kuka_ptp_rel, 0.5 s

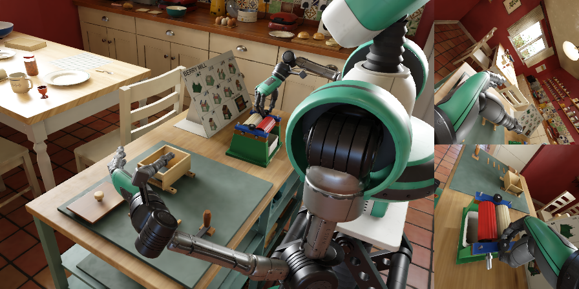R joints 7 61 5 87 94 -82 -68, 422 -434 149, -1 -1 -100, 46 89 -1, 24, tips 15 24 124, 24 63 126, 6 63 125, -10 40 66, -21 39 60. L joints -2 0 42 125 86 -77 39, 410 280 322, 31 -95 8, -95 -30 12, 96, tips 15 12 123, 21 -106 124, 4 -106 125, -13 -107 122, -28 -104 102. Torso joints 317. Base. Camera -32 735 738, 42 -74 -52, -85 -52 5

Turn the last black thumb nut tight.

R: PTP_REL {A1 -21.84, A2 -5.92, A3 16.16, A4 22.36, A5 -32.02, A6 17.05, A7 60.10}
R: GRIP(6.0)
R: SET_thumb({thumb_x 1.8, thumb_y 18.4, thumb_z -7.1})
R: SET_index({index_x -2.2, index_y -10.9, index_z -3.8})
R: SET_middle({middle_x -0.6, middle_y -10.9, middle_z -4.9})
R: SET_ring({ring_x 0.1, ring_y -0.4, ring_z -4.7})
R: SET_little({little_x 0.8, little_y 1.1, little_z -4.4})
L: PTP_REL {A1 0.01, A2 -0.01, A3 -0.03, A4 -0.25, A5 -0.01, A6 0.01, A7 -0.18}
SET_torso({t1 0.8})
